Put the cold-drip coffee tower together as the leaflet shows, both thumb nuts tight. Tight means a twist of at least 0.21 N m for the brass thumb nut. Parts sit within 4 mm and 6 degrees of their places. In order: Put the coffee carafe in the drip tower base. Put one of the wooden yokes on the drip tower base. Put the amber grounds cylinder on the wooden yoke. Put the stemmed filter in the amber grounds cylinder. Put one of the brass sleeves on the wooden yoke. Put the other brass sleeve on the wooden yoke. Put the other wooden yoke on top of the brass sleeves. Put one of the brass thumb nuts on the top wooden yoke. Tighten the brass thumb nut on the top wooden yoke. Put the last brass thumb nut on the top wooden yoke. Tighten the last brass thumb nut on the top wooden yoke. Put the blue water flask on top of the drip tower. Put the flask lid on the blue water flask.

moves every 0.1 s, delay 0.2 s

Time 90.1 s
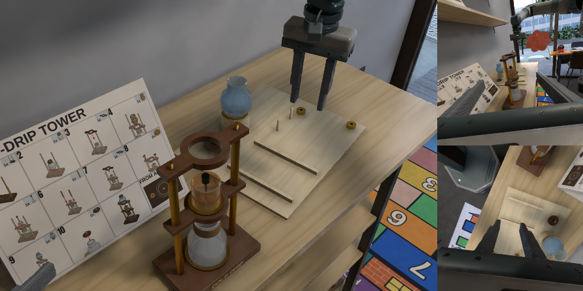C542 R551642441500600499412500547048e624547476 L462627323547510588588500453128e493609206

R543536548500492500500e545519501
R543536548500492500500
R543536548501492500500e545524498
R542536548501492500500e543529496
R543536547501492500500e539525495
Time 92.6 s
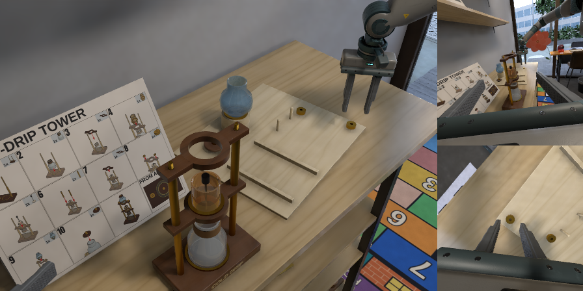C542 R598687494500600500401500516048e666572474 L463627323547511588588500453128e493609206

R500524499
R500528499
R500527499
R501521499
R501515499
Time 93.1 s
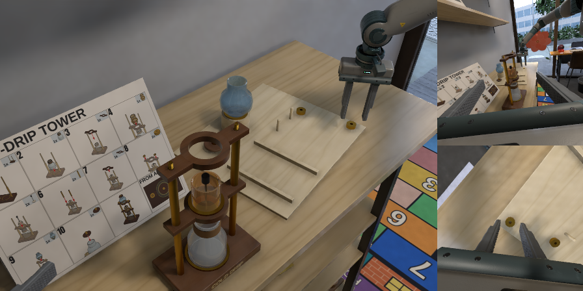C542 R598693494500600500401500516048e663575474 L463627323547511588588500453128e493609206

R501509499
hold
hold
hold
hold
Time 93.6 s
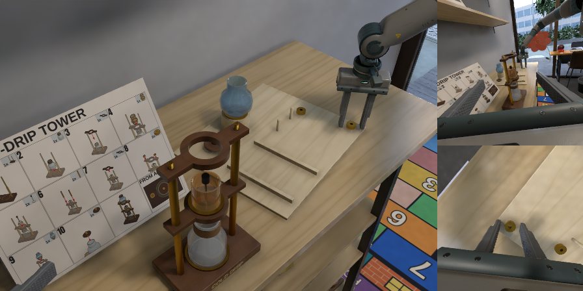C542 R598701494500600500401500516048e660578475 L463627323547511588588500453128e493609206

R501499499500500500460
R501499499500500500460
R501499499500500500469
hold
R500495499
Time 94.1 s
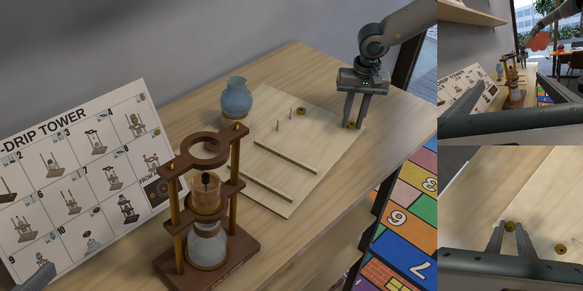C542 R598701494500600500401500516027e660578475 L463627323547511588588500453128e493609206

R500489499
R495481496500498500500
R487474489500495500500
R476468479500490500500
R466464471500486500500e484485505
R459461465500483500500
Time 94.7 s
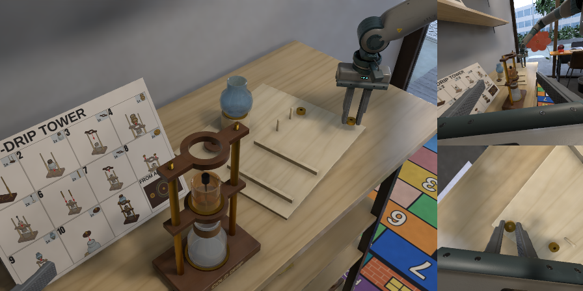C542 R596695492500600500401500513027e661576474 L463626323547511588588500453128e493609206

R456460462500481500500
R455459460500480500500
R454459460500480500500
R454460460499481500500
R454460461499481500500
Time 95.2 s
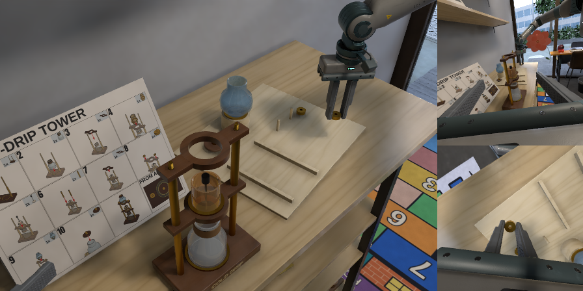C542 R578679478500600501401500488027e654571476 L462627323547510588588500453128e493609206

R454460460499481500500e453482502
R454460460500480500500e453478501
R454459460500480500500
R454460461500481500500
R455460460500481500500
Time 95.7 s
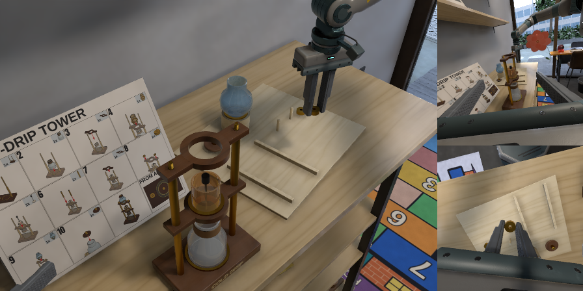C542 R559663462500600500408500461027e638564478 L462627323547510588588500453128e493609206

R454460461500481500500
R455460460500480500500
R455459461499480500500e447476486
R455460460499481500500
R455460460500481500500
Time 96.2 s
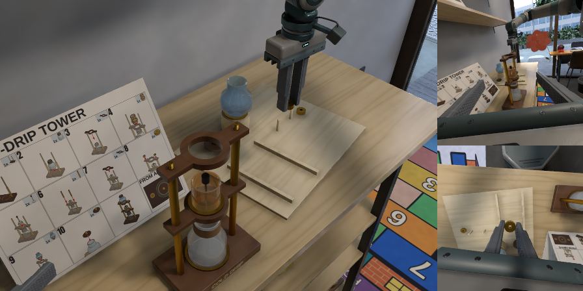C542 R539647447500600501422501438027e617556476 L462627323547510588588500453128e493609206

R455461459500480500500
R455461458500479501500
R456463457499478501500
R457465455499478501500e450483471
R458467452500478501500
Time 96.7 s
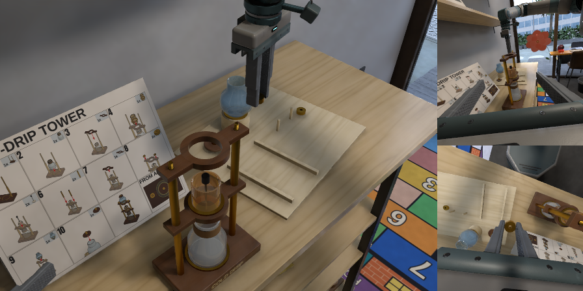C542 R520631430501600500443501418027e596547469 L462627323547510588588500453128e493609206

R459469450500480501500
R460473447500481500500
R462476444500482500500
R465481441500482500500e452492457
R467485438500482501500e454494455
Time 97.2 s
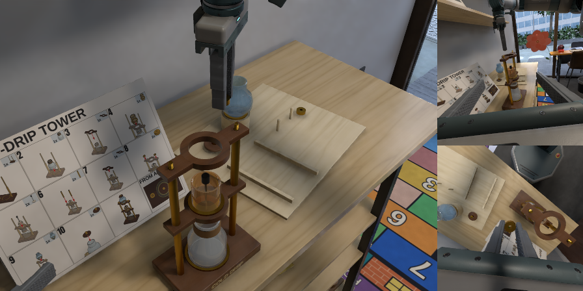C542 R502619410501600500469500405027e576540456 L462627323547510588588500453128e493609206

R470489437500481501500e456498454
R471491436500481501500e458500452
R475495442499483501500e463502455
R480499452499485501500e469505461
R487505466499489501500
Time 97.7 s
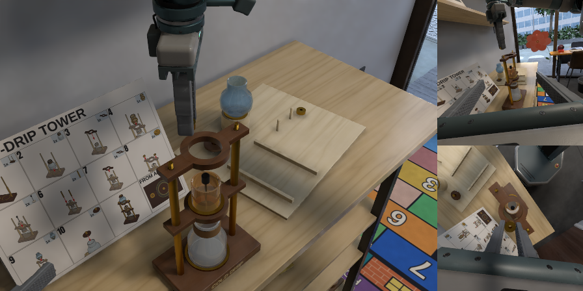C542 R489614388501600501492501400027e557538438 L462627323547510588588500453128e493608206

R493511480
R497512490
hold
hold
hold
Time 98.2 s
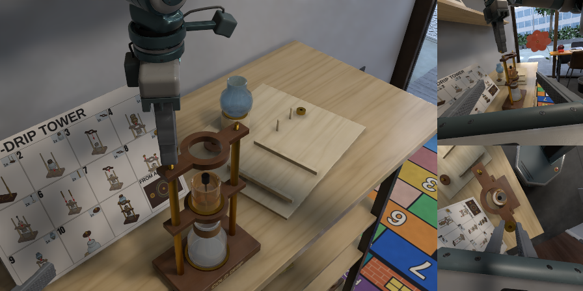C542 R482617374500600500507500400027e548540428 L462627323547510588588500453128e493609206

hold
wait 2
R503499501
R503499502
hold
hold
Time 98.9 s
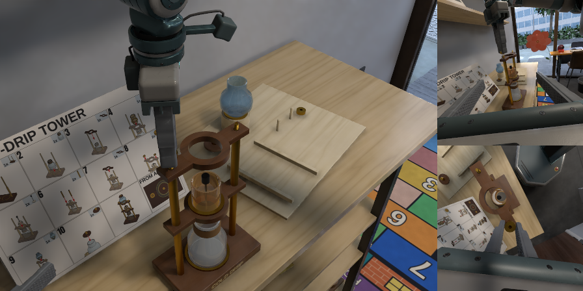C542 R482618374500600500507500400027e548541428 L462627323547510588588500453128e493609206

hold
R502502500
R502505501
R502508501
R502509501
hold
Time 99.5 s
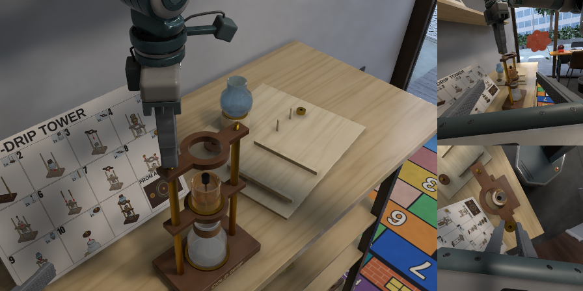C542 R483618374500600500507500400027e548541428 L462627323547510588588500453128e493609206

R502503500
hold
hold
hold
R502501500
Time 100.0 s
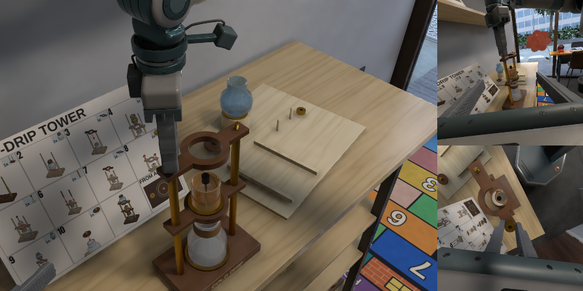C542 R483621374500600500507500400027e548543429 L462627323547510588588500453128e493609206

R501503500500504500500
R501503500500522500500
R501501500500544500500
R502500500501560500500e499490494
R502501500501568500500
R502501500500571500500
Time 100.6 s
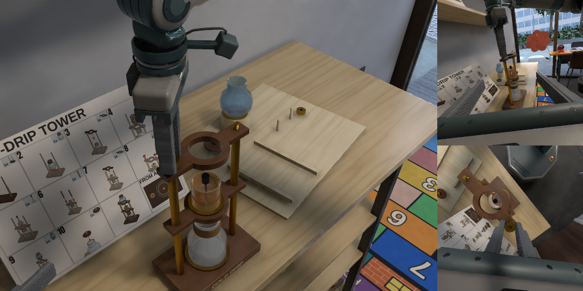C542 R483622374500600500478500402027e548543429 L463627323547510588588500453128e493609206

R502501500500571500500e499486492
R502501500500572500500
R502501500500572500500
R502501500500572500500
R502501500500572500500e499485489
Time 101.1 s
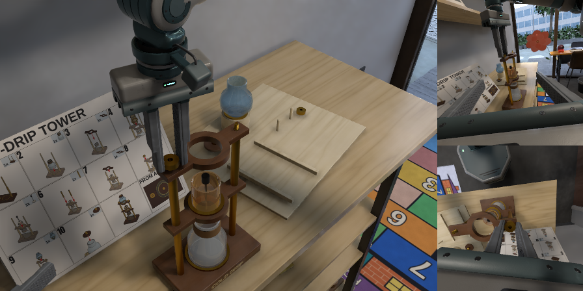C542 R483622374500600500406500465027e548537426 L462627323547510588588500453128e493608206

R502501500500572500500
R502501500500571500500
R502501500500571499500e499483485
R502501500500572499500
R502501500500572500500
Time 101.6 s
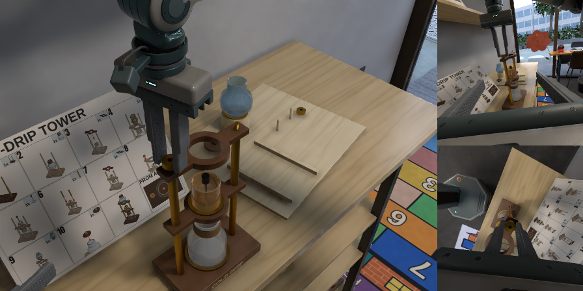C542 R482622374500600500415500553027e549530423 L462627323547510588588500453128e493609206

R502501500501572500500
R502501500501572500500
R502501500500572500500e499480478
R502501500500572500500
R502501500500571500500
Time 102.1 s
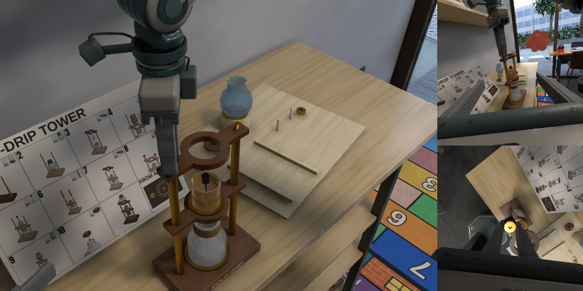C542 R482622374500600500509500600027e549522417 L462627323547510588588500453128e493609206

R502501500501571499500
R502501500501571499500
R502501500501572500500
R502500500501572500500
R502500500501572500500
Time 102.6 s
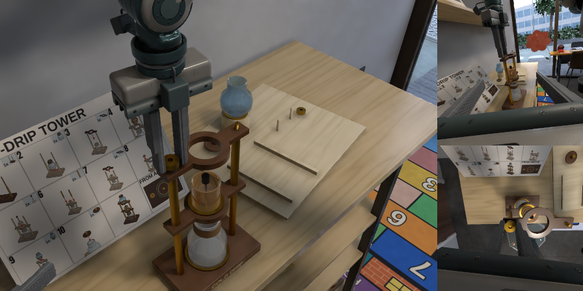C542 R482622374500600500584500554027e550513408 L462627323547510588588500453128e493609206

R502500500500568500500
R502500500500552500500
R502500500500533500511
hold
hold
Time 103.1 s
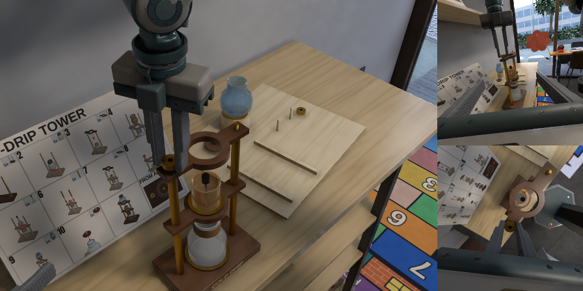C542 R483622374500600500593500462027e550506396 L462627322547510588588500453128e493609206

hold
hold
R502499500
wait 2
R501499500500492500500e497509511
R502498500500482500500e497515524
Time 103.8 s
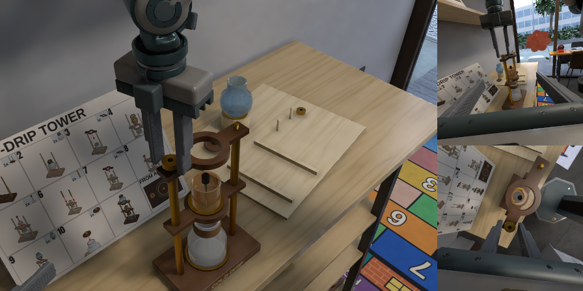C542 R483622374500600500587500450038e550505394 L462627323547510588588500453128e493609206

R502498500500464500500e496528545
R502498501500448500500e495542558
R501499502500437500500
R500499503500433501500
R500499501500431501500
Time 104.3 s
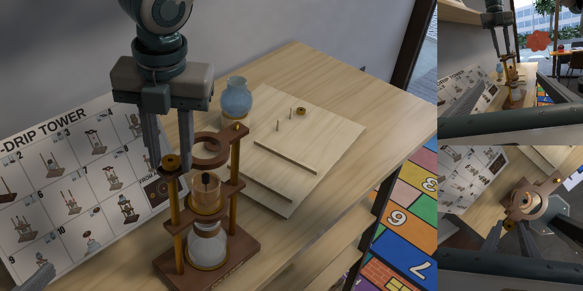C542 R483622374501600500598499481038e550512406 L462627322547510588588500453128e493608206

R501499500500430501500
R502499500500429500500
R502499501500429500500
R502499501499430500500
R501499501499430500500
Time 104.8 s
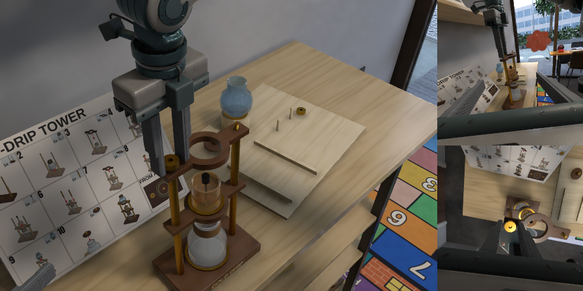C542 R483622374500600500563500578038e549524418 L462627322547510588588500453128e493608206

R502499500500430500500
R502499499500429500500
R502499499500429500500
R502500500499429500500e497518506
R501499501499429500500
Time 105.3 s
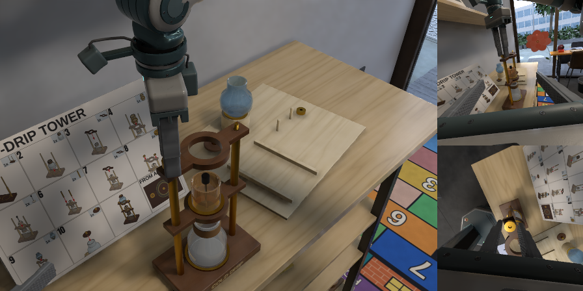C542 R483622374500600500469500595038e548532424 L462627323547510588588500453128e493608206

R502499501500429500500
R501499500500429501500
R502500500500429500500
R502499500500429500500
R502499500500430500500
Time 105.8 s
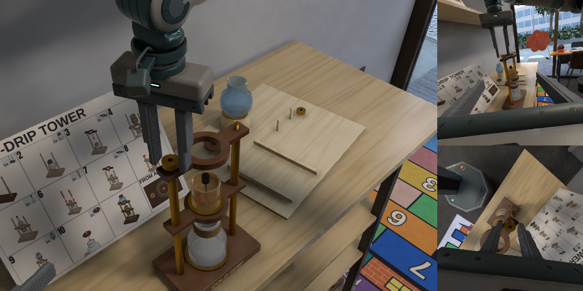C542 R483622374500600500406500534038e548539427 L462627323547510588588500453128e493608206

R502499500500430500500e498512501
R502499500500429500500
R502499500500429500500
R502499500500431500500
R502499501500442500500
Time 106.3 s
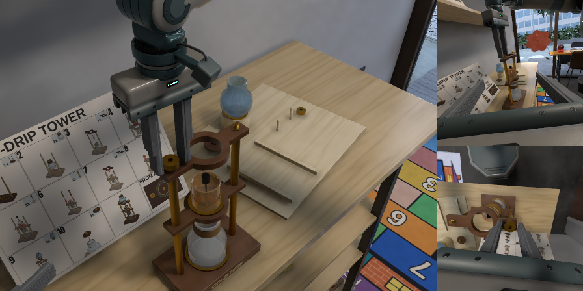C542 R483622374500600500427500432038e548544429 L462627323547510588588500453128e493609206

R501500501500455500500
R502499500500471500500
R502499500500483500500
hold
R501499500500496500500
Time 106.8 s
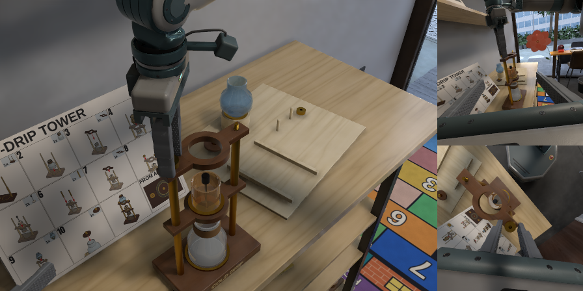C542 R483622374500600500484500401038e547548430 L462627323547510588588500453128e493609206

hold
R501499500500500500462
hold
hold
hold
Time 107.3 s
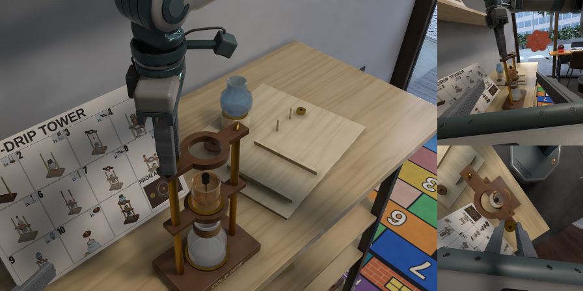C542 R482622374500600500492500400025e547549430 L462627323547510588588500453128e493609206

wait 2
R502499500500522500500e500495498
R502499500500543500500
R502499500500560500500
R502499500500566500500
R502499500500568500500
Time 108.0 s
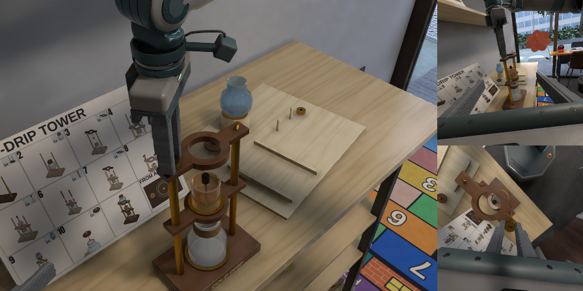C542 R482622374500600500473500404025e547547429 L462627323547510588588500453128e493608206

R502499500500569500500
R502499500500570500500e499488494
R502499500500570500500
R502499500501570500500
R502499500501569500500
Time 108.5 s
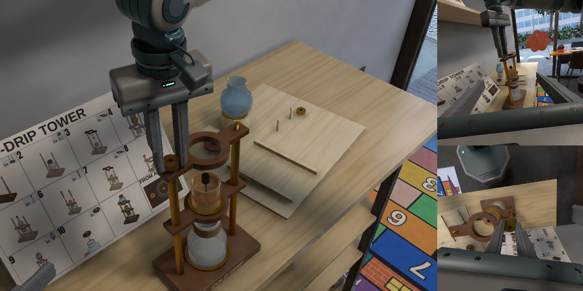C542 R482622374500600500410500457025e548543429 L462627323547510588588500453128e493609206

R502499500500569500500
R502499500500569500500
R502499500500570500500e499485491
R502499500500570500500
R502499500500570500500
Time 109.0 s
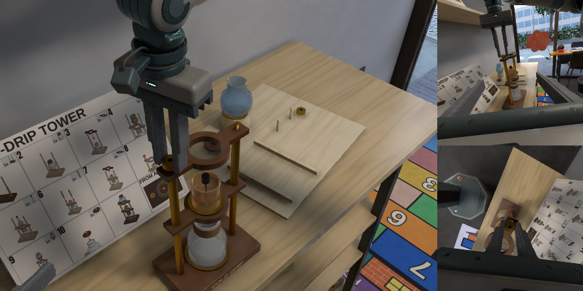C542 R483622374500600500420500559025e548538427 L462627323547510588588500453128e493609206

R501499500500569500500
R501499500500569500500
R501499500500570500500e499483486
R501499500501570500500
R501499500501570500500
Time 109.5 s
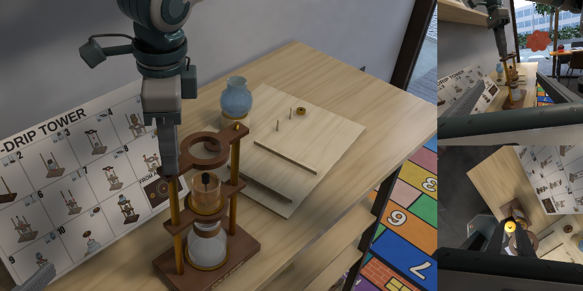C542 R483622374500600500505500600025e549531424 L462627323547510588588500453128e493608206

R501499500501569500500
R502499501500569500500
R502499501500569500500
R502499501500570500500
R502499501500570499500
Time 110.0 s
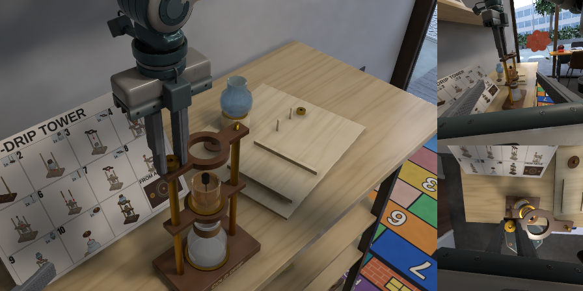C542 R483622374500600500586500551025e549523418 L462627323547510588588500453128e493609206

R502499501501567499500
R502499501501550499500
R502499501501532500513
hold
R502499500500507500500
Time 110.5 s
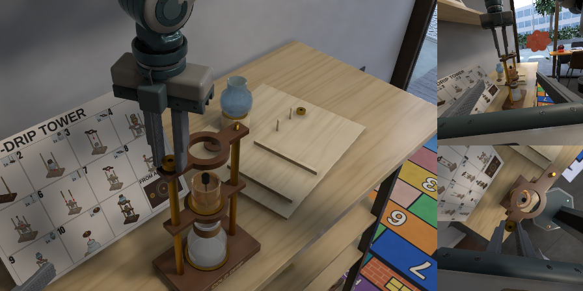C542 R482622374500600500593500462025e550515411 L462627322547510588588500453128e493609206

hold
hold
hold
R502499500500492500500
R502499501500481500500
